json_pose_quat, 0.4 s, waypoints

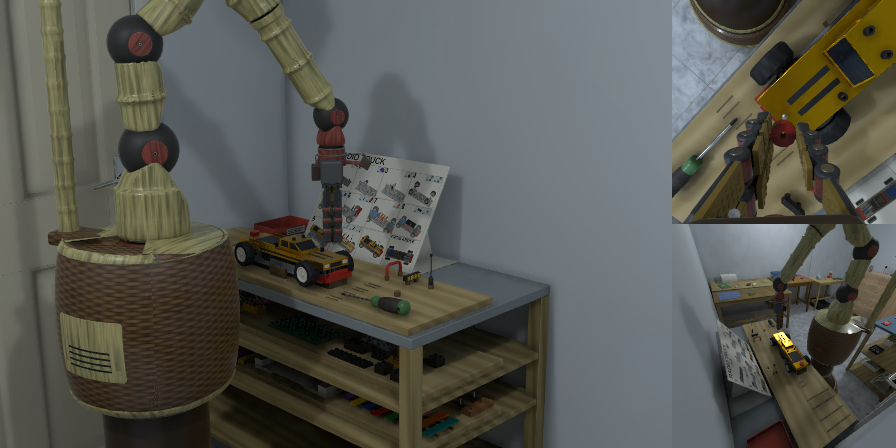R 360 -266 151, -1 0 -100, 87 49 -1, 23. Camera -1469 -1260 697, 85 46 -25, 47 -88 -1
{"arm": {"position": [0.360, -0.266, 0.151], "rotation": [0.003, -0.505, -0.863, 0.002], "gripper": 0.023}}

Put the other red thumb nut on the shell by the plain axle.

{"arm": {"position": [0.360, -0.265, 0.127], "rotation": [0.002, -0.506, -0.863, 0.003], "gripper": 0.000}}
